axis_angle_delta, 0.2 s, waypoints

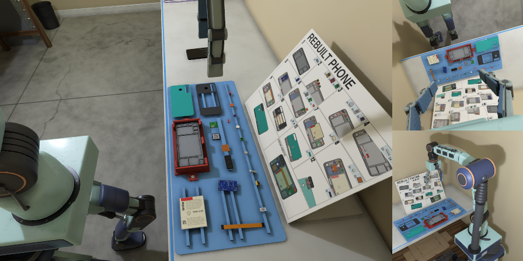R 427 114 344, 0 0 -100, 0 100 0, 116. Camera 369 -263 578, 4 63 -78, 99 -11 -3

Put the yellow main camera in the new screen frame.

position: 3.1 -1.5 -3.2; gripper: 7.6
